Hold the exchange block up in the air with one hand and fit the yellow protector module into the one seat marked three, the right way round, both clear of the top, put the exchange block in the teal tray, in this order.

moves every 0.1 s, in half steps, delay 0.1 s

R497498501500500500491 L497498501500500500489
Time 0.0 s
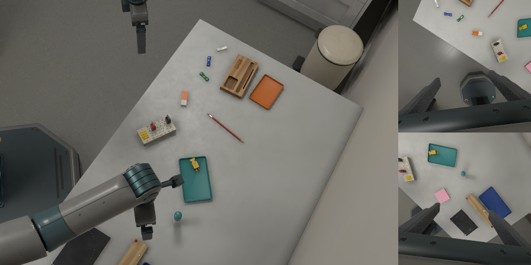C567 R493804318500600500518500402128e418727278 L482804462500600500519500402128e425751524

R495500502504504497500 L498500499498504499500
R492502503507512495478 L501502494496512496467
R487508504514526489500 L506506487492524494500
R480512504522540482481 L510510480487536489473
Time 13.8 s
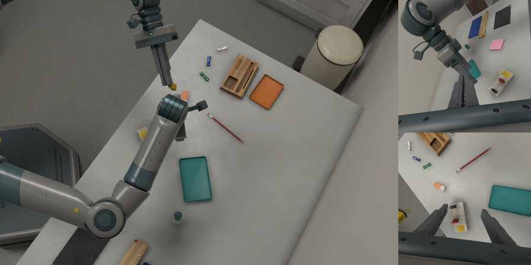C567 R514845403512596526521523405088e468803314 L506810423527557423414551508003e429797532

R414572551481462457500 L502488492503472571500
R433568540482466464500 L503526463503474562500
R456558525487474473500 L503540454504478549500
R477542511491484482500 L501534462504486533500
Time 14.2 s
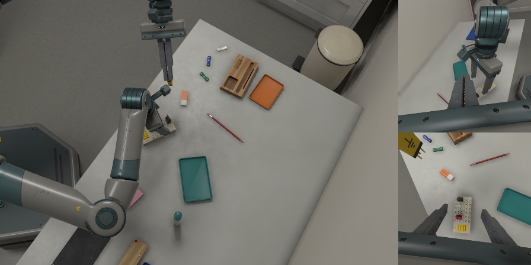C567 R502856411530593520544505410088e467809315 L507808422514566426401515495003e433787525

L498518477503492517500
L498506490
hold
hold
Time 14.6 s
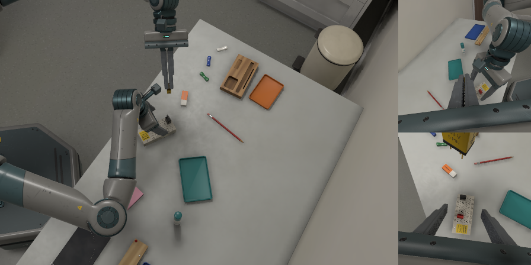C567 R500860411534592519548500412088e467812316 L507812418510568428401504490003e437787520

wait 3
L498498499
hold
L498500499
R500498500
hold
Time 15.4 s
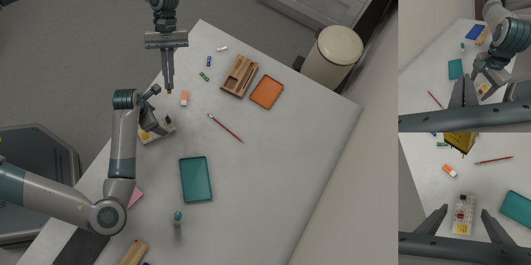C567 R500861411534592519548500412088e467812315 L507812418510568427401504490003e437787520

hold
hold
R498516499500500500497
R498536499500500500492
R497558496
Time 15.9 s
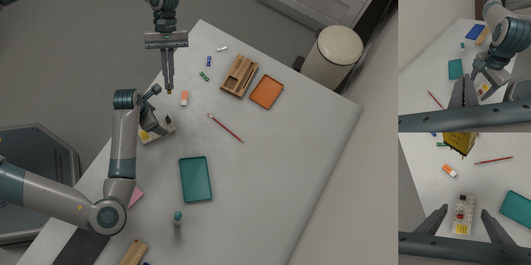C567 R500861411534592519548500412085e467812316 L507812418510568427401504490003e437787520

R499570497500498500495
R497568496
R498560499500498500497
R496546500e496522500
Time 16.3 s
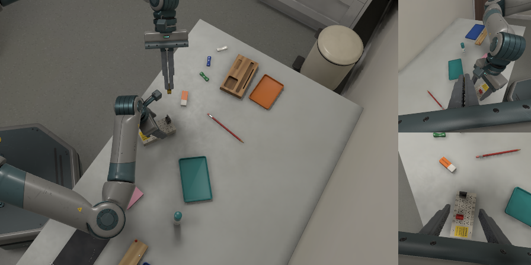C567 R500871411534592519549500413075e465818315 L507812418510568427401504490003e437787520

R497534501 Le502496496
R497520501
hold
hold
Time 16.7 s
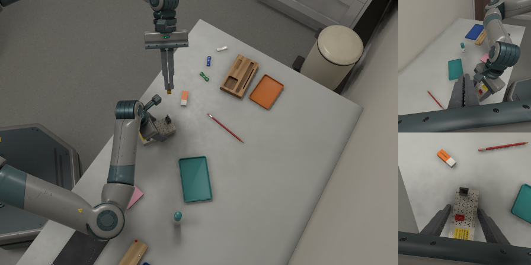C567 R500878411534592519549500413072e464821314 L507812418510568427401504490003e437786520

hold
hold
R498498499500500500460
R498498499500500500460
R498498499500500500460
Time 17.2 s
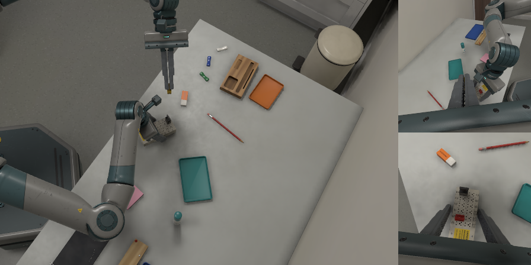C567 R500879411534592519549500413063e464821314 L507812418510568427401504490003e437786520

R498498499501500498490
R498492499500502500490 L498498499
R498484499500502500490 L498500495
R500464500500504500500 L498504481
R500438500501510498500 L499512462499500502500
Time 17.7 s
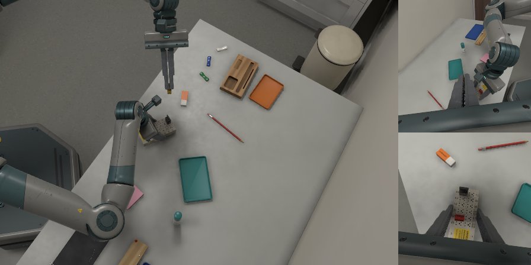C567 R500878411534592519549500413060e464821314 L508812418510568427401504490003e437786520

R504412493504520497500 L499520444
R507386486507532499500 L498526432
R514372476509542500500 L498532436
R517362470512546499500e514432503 L496536451
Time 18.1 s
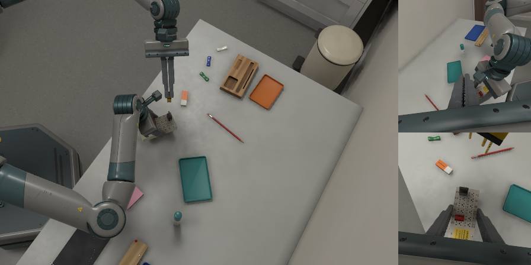C567 R501866410536592517540501409060e466816315 L508815411510568427401503490003e439788515

R517372470510544498500 L495538470
R514392476508538497500 L495532484
R508424484505526498500 L495522493
hold
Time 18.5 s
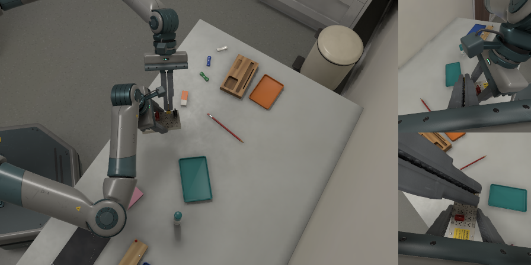C567 R504846405540591513517507402060e468806315 L507821404510568427401503490003e441791512

hold
R498492499
hold
hold
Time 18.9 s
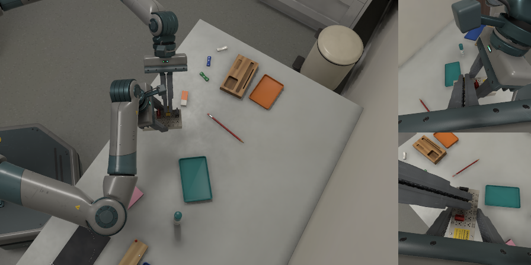C567 R505841404541590512511508401060e468803315 L507823404510568427401503490003e441792512

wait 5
L497504501
L496508503e500502500
L496510503
hold
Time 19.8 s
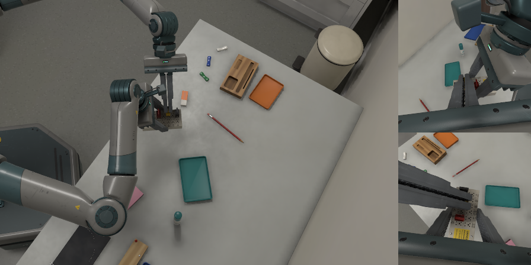C567 R505841404541590512511508401060e468803315 L507823404510568427401503490003e441792512

L497500501
hold
hold
L497502501
L497506501
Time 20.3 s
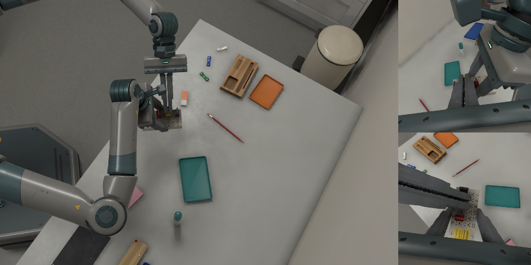C567 R505841404541590512511508401060e468803315 L507824404510568427401503490003e441792512

L497510501
L499510502
hold
hold
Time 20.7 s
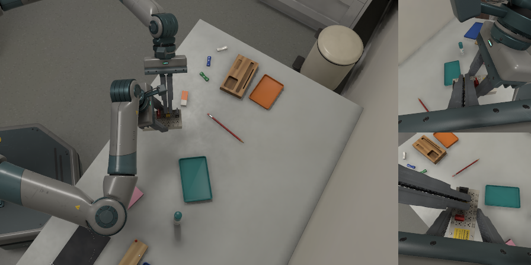C567 R505841404541590512511508401060e468803315 L507826404510568427401503490003e441793512

R497494501
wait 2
R497494501 L497506501
L497514501
L497520501
L498526504
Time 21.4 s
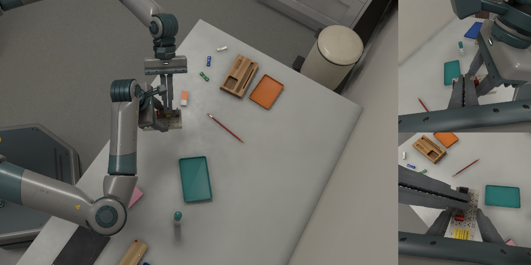C567 R505841404541590512511508401060e468803315 L508827404510568427401503490003e441794513

L498530504
L498532504
L498530504
L497524501
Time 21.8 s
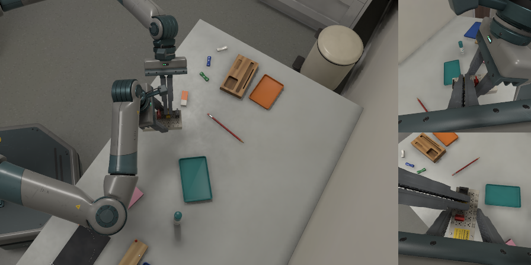C567 R505843404540591511511507401060e468804316 L508829404510567426401504490003e440796513

L497508501
L496496498
L496488498
L495482497
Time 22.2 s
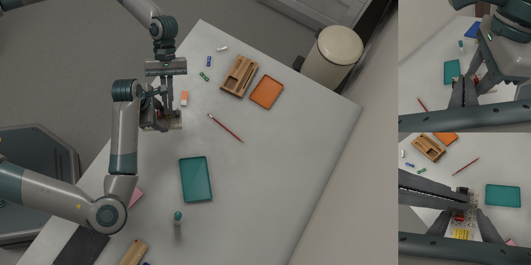C567 R505842404540591511511507401060e468804316 L508829405510567426401504490003e440796513

L495486497
hold
hold
hold
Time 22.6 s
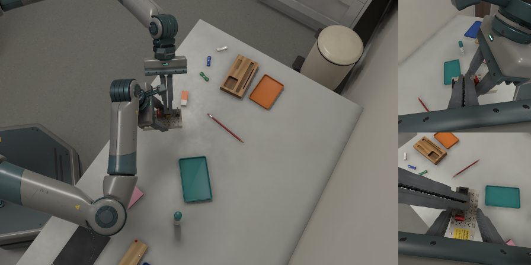C567 R505841404542590512511508401060e468803315 L508827404510568427401504490003e441795513

L497498501
L497500501500500500510
L497500501500500500507
L497498505
L496492509
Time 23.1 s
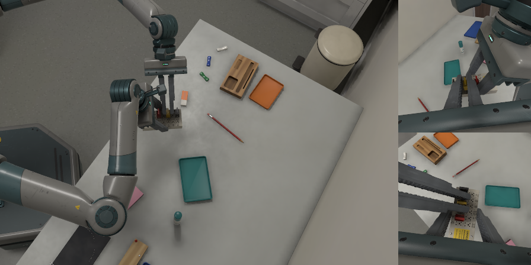C567 R505841404541590512511508401060e468803315 L508827404510568427401504490010e441795512

L496482518e496490509
R499498497500504500500 L492466534e490482520
R504498491501508503500 L490450551500500500513e485476530
R521504472501524507500 L489438566e479472537
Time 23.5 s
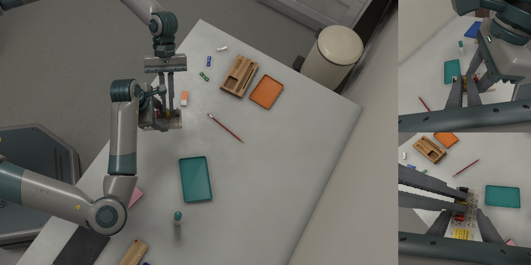C567 R505841404541590512511508401060e468803315 L507825406510568427401504490010e440793514

R538510450503542513500 L487432570500500500528
R557516426501560516500 L487442561
R570522410502574519500e499490493 L487456545
R573522403501580516500e501476494 L493472528
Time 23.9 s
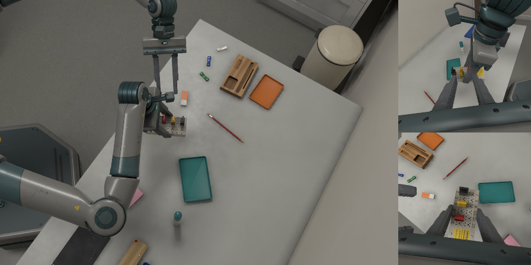C567 R510843398538593505491509401060e468804315 L506816417510568427401504490040e436788521

R574520401498582513500e502472496
R575520399495582511500e505464507
R574520401494584508500e507472517
R572526406491584504500e510484530 L497498501
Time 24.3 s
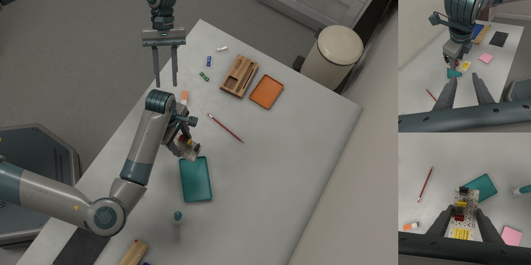C567 R522847382527596490448506415060e468800314 L505812420510568427401504490040e435787523

R563536415488584501500e513502545
R543560437486584497500e515522559
R523582458485582495500e512540564
R506598479484572492500e511552568
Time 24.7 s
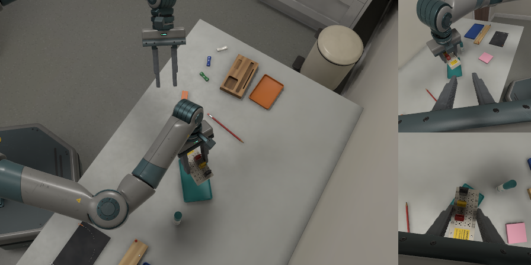C567 R533853368515595474414500448060e470798319 L505813421510568427401504490040e435787523

R496598489486558493500
R493580496489538495500
R496556500
R496530500
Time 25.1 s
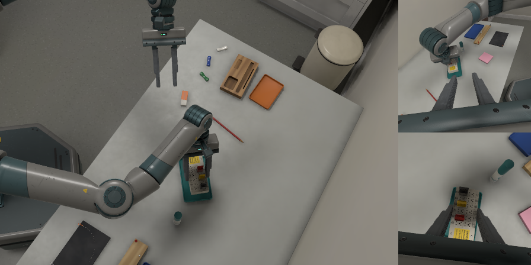C567 R534869365507592462402500482060e471806328 L505813421510568427401504490040e435787523

hold
hold
hold
hold
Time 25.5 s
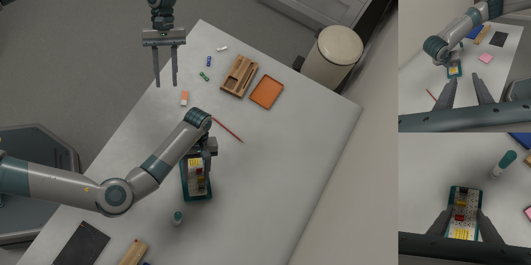C567 R534873365506592461401500485060e471809329 L505812421510568427401504490040e435787523

R499502502
R499510502502500501500
R500516500
R498518499
R498516499
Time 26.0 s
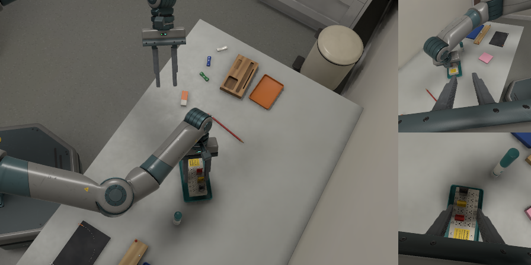C567 R534875365506592462401500485060e471810329 L505812421510568427401504490040e435787523

R497512501
hold
hold
hold
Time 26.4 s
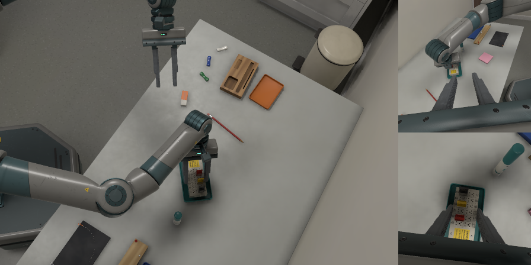C567 R534878365506592462401500485060e470811329 L505812421510568427401504490040e435787523

R498500499500500500510
R498500499500500500507
hold
hold
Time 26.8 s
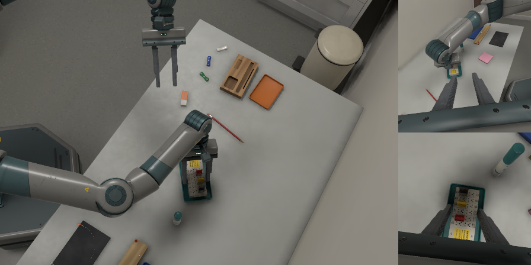C567 R534878365506592462401500485066e470811330 L505812421510568427401504490040e435787523

R497496501
R496488500
R496476500500500500507
R498450499
R498422499500500500511e508454502
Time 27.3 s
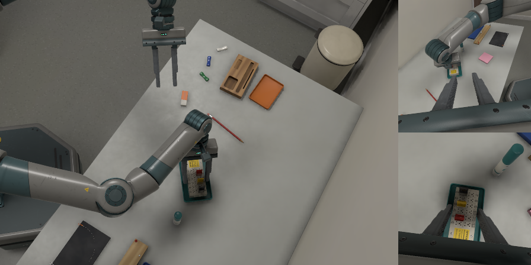C567 R534877365506592462401500485074e470811329 L505812421510568427401504490040e435787523

R497390501e510418498
R497374501500500500505e508396497
R497384501e506394501
R496408500e504412506 Le502502496
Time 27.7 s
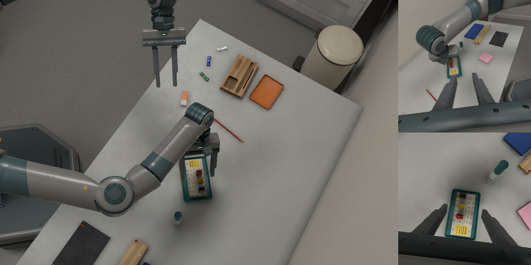C567 R534862365506592462401500485090e472800328 L505812421510568427401504490040e435787523

R496444498e504444511
R498470499
hold
hold
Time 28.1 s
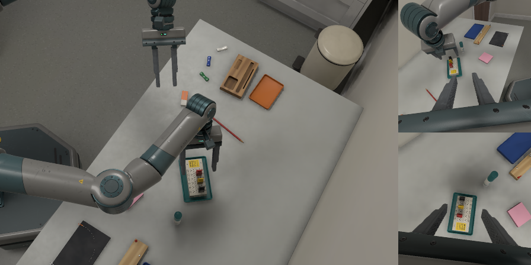C567 R534851365506592462401500485090e472789328 L505812421510568427401504490040e435787523

hold
hold
hold
hold
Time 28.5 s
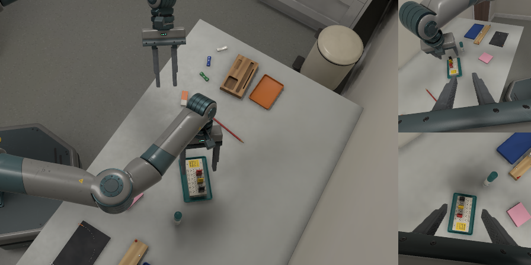C567 R534850365506592462401500485090e472788328 L505812421510568427401504490040e435787523

hold
hold
hold
hold
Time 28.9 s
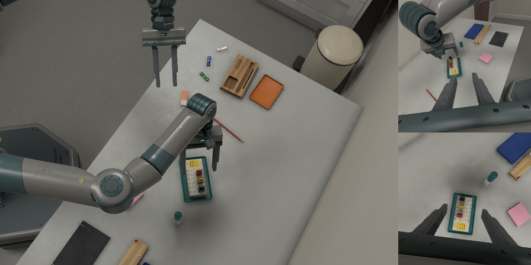C567 R534850365506592462401500485090e472788328 L505812421510568427401504490040e435787523

done
